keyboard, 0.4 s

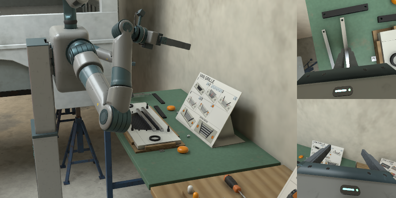R 122 302 1624, 86 29 43, 46 -5 -89, 128. L -117 788 2458, 30 95 8, 27 0 -96, 15. Base. Camera 816, 0 32 95, 100 1 0

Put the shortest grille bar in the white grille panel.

L> d16 r35 s61 e13 x8
